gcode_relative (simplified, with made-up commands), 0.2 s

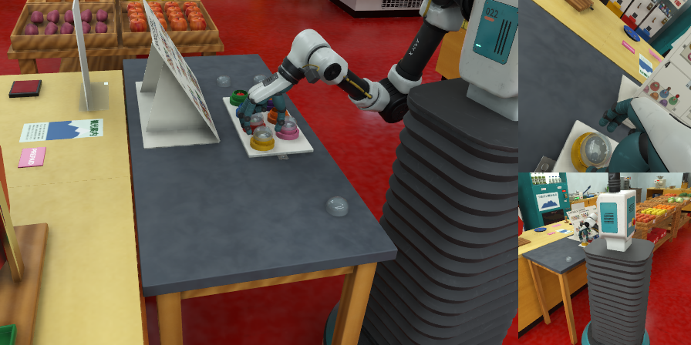R 421 -308 883, 0 0 -100, 96 -29 0, 57, tips 15 10 124, 24 83 126, 6 83 126, -10 41 63, -21 39 56. Base. Camera 941 661 1463, -39 -74 -55, -90 44 5

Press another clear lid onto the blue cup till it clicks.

G91 G1 X16.8 Y18.0 Z12.8 A-0.2 B-0.1 C7.4 S61.9
M100 (thumb) 0.0 -1.8 0.0
M100 (index) 0.0 1.1 0.0
M100 (middle) 0.0 1.6 0.0
M100 (ring) 0.1 -0.4 1.9
M100 (little) 0.3 0.2 1.2
